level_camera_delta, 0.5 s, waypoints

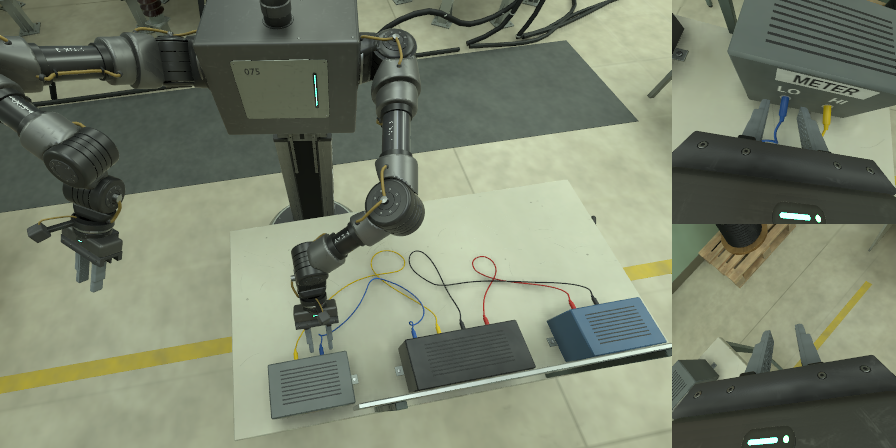R -524 673 244, -33 74 -58, -87 0 49, 32. L -53 954 162, 11 72 -68, -99 0 -16, 40. Base. Camera 1828, -1 87 49, 100 1 0

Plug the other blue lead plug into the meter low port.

R500500501 L519427589500500500500 B500500500
